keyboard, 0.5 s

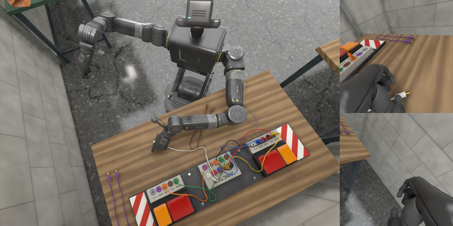R -456 740 478, 0 100 0, -70 0 -71, 15, tips 17 26 107, 17 68 108, 6 43 74, -10 40 66, -22 39 59. L -123 921 120, -36 92 14, 36 0 93, 15, tips 17 -26 106, 17 -69 107, 7 -43 74, -10 -40 66, -22 -39 60. Base. Camera 1781, -3 95 31, 100 4 0

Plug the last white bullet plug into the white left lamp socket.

L> a1 f10 w1 x1
